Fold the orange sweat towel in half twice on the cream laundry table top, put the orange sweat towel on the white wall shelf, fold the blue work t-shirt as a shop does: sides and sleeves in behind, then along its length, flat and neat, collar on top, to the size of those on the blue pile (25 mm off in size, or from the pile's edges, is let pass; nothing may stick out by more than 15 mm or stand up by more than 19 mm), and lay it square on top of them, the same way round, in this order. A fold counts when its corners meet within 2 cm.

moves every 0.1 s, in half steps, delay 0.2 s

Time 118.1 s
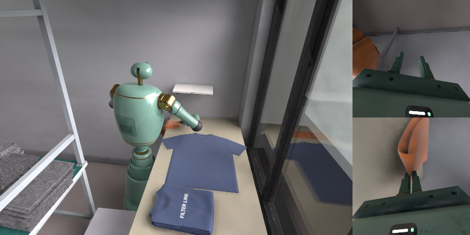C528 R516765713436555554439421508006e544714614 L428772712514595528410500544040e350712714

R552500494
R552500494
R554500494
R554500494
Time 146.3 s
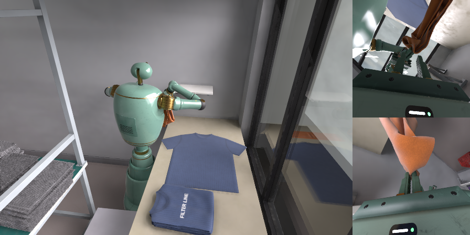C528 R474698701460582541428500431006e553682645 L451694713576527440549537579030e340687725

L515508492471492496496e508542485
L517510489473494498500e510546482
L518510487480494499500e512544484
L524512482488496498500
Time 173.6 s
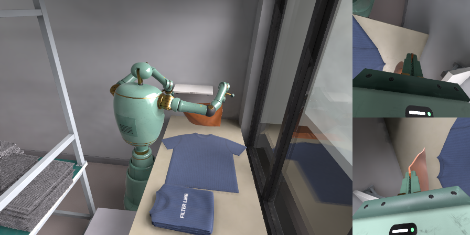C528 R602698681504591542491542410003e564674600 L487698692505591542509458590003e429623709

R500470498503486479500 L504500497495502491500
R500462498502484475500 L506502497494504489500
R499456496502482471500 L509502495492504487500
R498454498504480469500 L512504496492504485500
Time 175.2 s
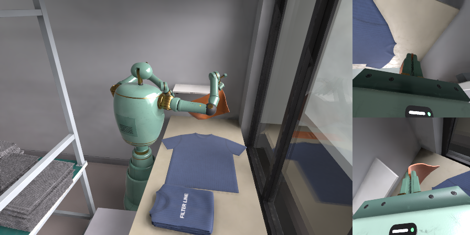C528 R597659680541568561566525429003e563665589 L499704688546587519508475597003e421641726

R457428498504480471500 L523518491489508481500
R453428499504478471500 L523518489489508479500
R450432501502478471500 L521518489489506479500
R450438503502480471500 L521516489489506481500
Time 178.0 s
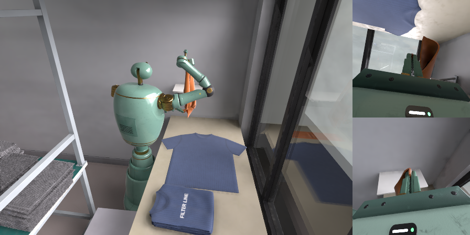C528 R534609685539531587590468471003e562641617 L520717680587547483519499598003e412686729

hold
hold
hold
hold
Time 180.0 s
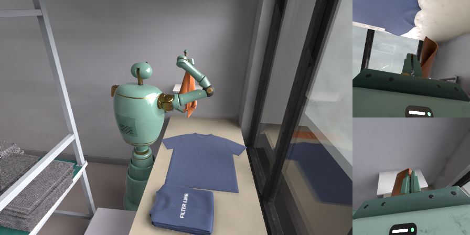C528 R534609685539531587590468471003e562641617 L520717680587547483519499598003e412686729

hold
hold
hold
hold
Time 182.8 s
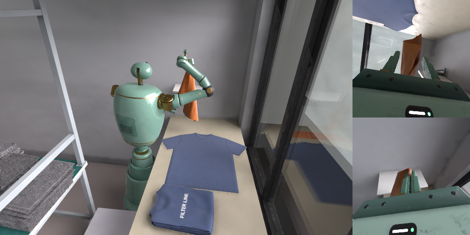C528 R534609685539531587590468471003e562641617 L500716683592538489511500599059e390699730

hold
hold
hold
hold
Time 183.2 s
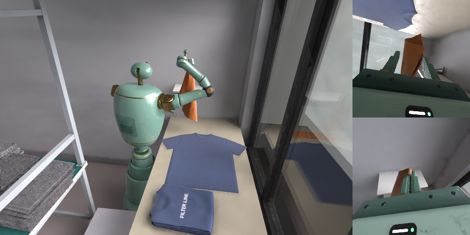C528 R534609685539531587590468471003e562641617 L499716683592537490511500599059e389700730

hold
hold
hold
hold
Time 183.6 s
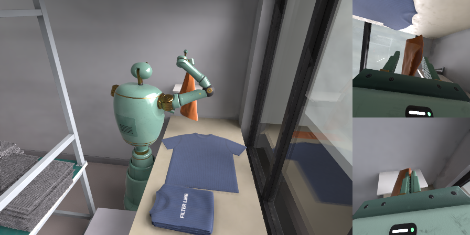C528 R534609685539531587590468471003e562641617 L499716683592537490511500599059e389700730

hold
hold
hold
hold
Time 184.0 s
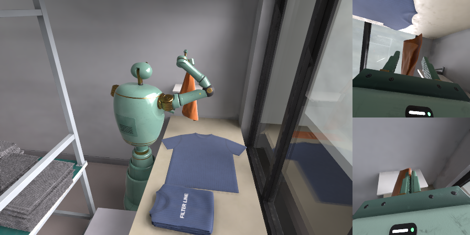C528 R534609685539531587590468471003e562641617 L499716683592537490511500599059e389699730

hold
hold
hold
hold
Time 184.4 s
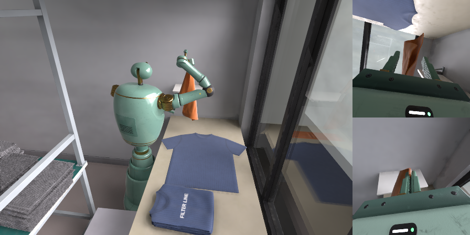C528 R534609685539531587590468471003e562641617 L499716683592537490511500599059e389699730

hold
hold
hold
hold
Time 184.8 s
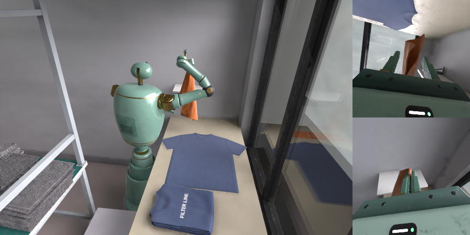C528 R534609685539531587590468471003e562641617 L499716683592537490511500599059e389699730

hold
hold
hold
hold
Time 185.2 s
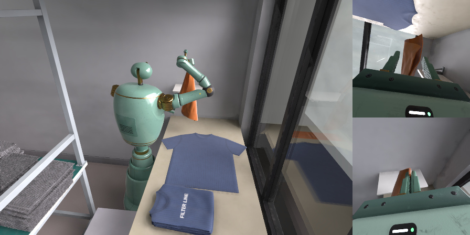C528 R534609685539531587590468471003e562641617 L499716683592537490511500599059e389699730

hold
hold
hold
hold
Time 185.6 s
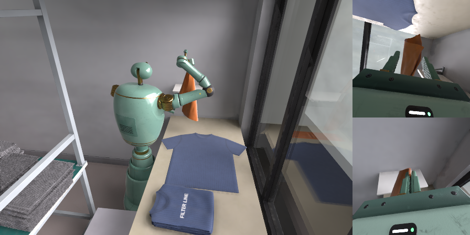C528 R534609685539531587590468471003e562641617 L499716683592537490511500599059e389699730

hold
hold
hold
hold
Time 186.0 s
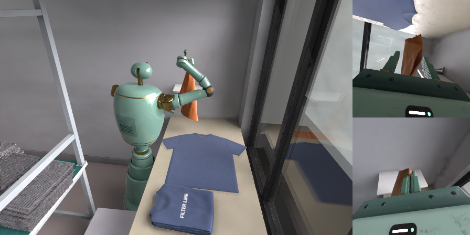C528 R534609685539531587590468471003e562641617 L499716683592537490511500599059e389699730

hold
hold
hold
hold
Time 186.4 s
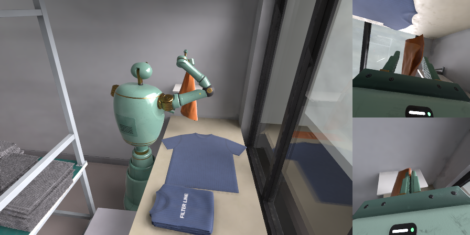C528 R534609685539531587590468471003e562641617 L499716683592537490511500599059e389699730

hold
hold
hold
hold
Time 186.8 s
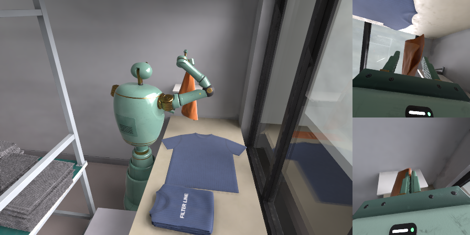C528 R534609685539531587590468471003e562641617 L499716683592537490511500599059e389699730

hold
hold
hold
hold
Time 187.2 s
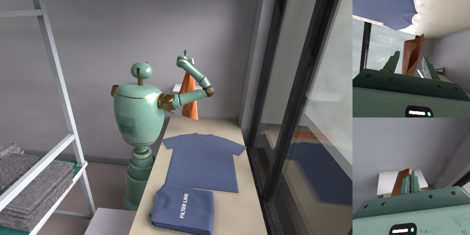C528 R534609685539531587590468471003e562641617 L499716683592537490511500599059e389699730

hold
hold
hold
hold
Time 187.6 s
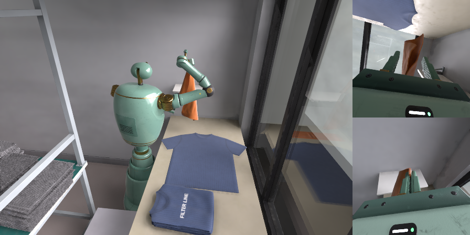C528 R534609685539531587590468471003e562641617 L499716683592537490511500599059e389699730

hold
hold
hold
hold
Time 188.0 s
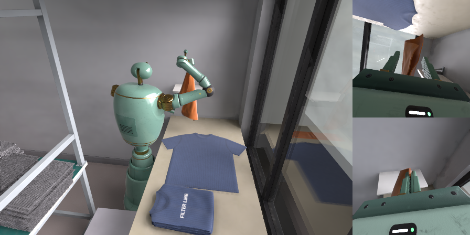C528 R534609685539531587590468471003e562641617 L499716683592537490511500599059e389699730

hold
hold
hold
hold
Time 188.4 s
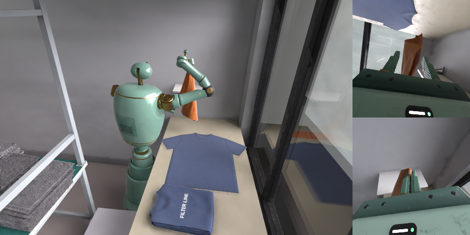C528 R534609685539531587590468471003e562641617 L499716683592537490511500599059e389699730

hold
hold
hold
hold
hold
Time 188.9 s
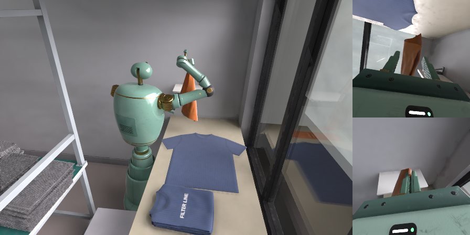C528 R534609685539531587590468471003e562641617 L499716683592537490511500599059e389699730

hold
hold
hold
hold
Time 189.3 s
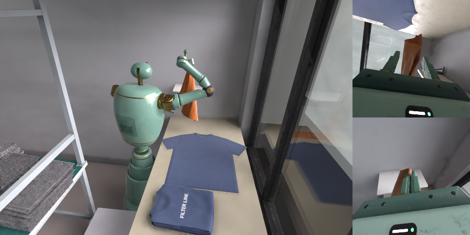C528 R534609685539531587590468471003e562641617 L499716683592537490511500599059e389699730

hold
hold
hold
hold
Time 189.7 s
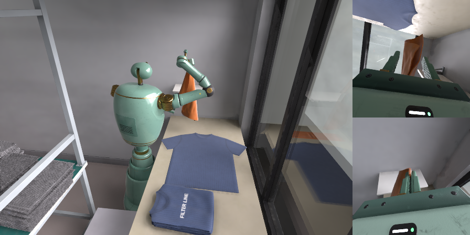C528 R534609685539531587590468471003e562641617 L499716683592537490511500599059e389699730

hold
hold
hold
hold
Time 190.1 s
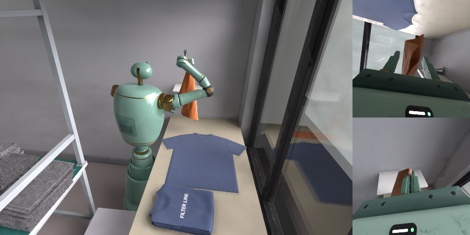C528 R534609685539531587590468471003e562641617 L499716683592537490511500599059e389699730

hold
hold
hold
R500500498500496500500 L500500500
R500500498500494500500 L500502498
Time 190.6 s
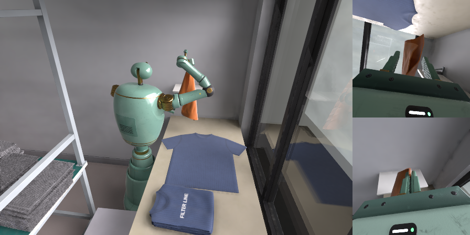C528 R534609685539531587590468471003e562641617 L499716683592537490511500599059e389699730

R499500496500490500500e503516504 L502504498500502500500
R497498496500486500500e505522505 L502504498
R497498496500482500500 L502504498500504500500
R497498494500480500500 L502504498
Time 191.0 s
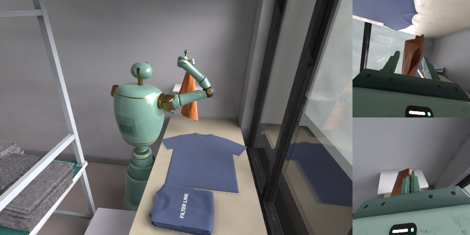C528 R534610685532531589592468478003e563644618 L499716683592537489511500599059e389700730

R499500494500480500500 L502504498500504500500
R499498494500480500500 L504504497500504500497
R497498494500480500500 L502504498
R497498494500480500500 L502504498500502500500
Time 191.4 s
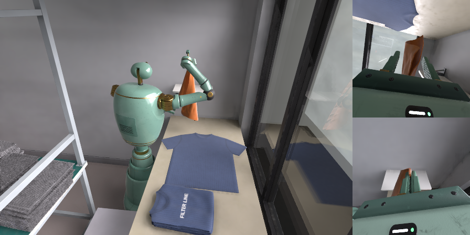C528 R534609684521531593594468490003e564650617 L500717682592537487514500599058e389699730

R497498494500480500500 L502504498500504500500
R497500494500480500500 L504504497500504500500
R497500494500480500500 L502504498500504500500
R497500494500480500500 L502504498502504500497
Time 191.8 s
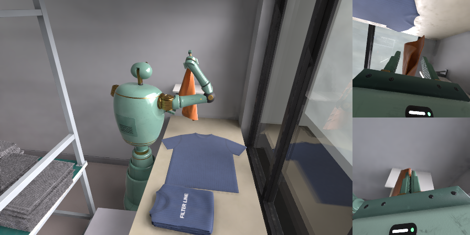C528 R533609683505531595595468506003e564655617 L501719682591537484517500599056e390698730

R497498492500480500500 L502504498
R497498492500480500500 L502506498500502500500
R497498492500480500500e498516514 L502506498500504500500e505490505
R497500494500480500500 L502504498500504500500
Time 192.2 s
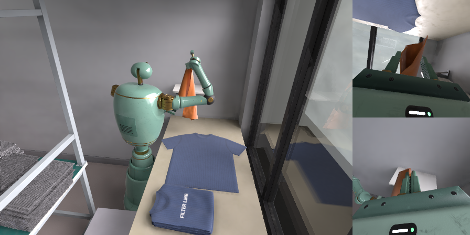C528 R533609681492531595593468518003e565658618 L501720681591537483519500598053e390698731

R497500494500480498500 L502504498
R499498492500480500500 L502504498500504500497
R499498490500480500500 L502504498
R497500492500480500500 L504504497500504500500
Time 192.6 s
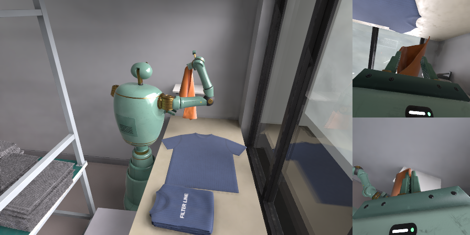C528 R533609680478531593589467532003e564661620 L502721681591537481521500598051e391697731

R497498494500482500500 L502504498
R497498494500484500500 L502504498500502500500
R497500494500488500500
R499500494500492500500 L500500498500502500500
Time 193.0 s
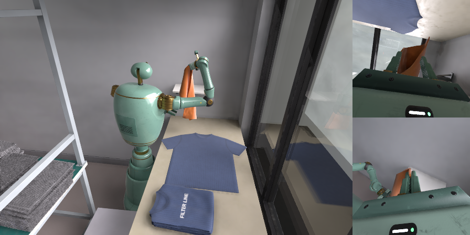C528 R532609679466531589584468544003e564663622 L502722681590537478523500597050e391696731

hold
L500500500
hold
hold
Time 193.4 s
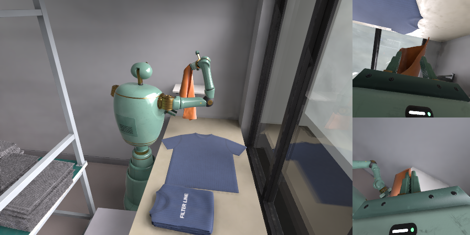C528 R532609678461531587582468548003e564663622 L502722680590537477525500597050e392696732

hold
hold
hold
hold
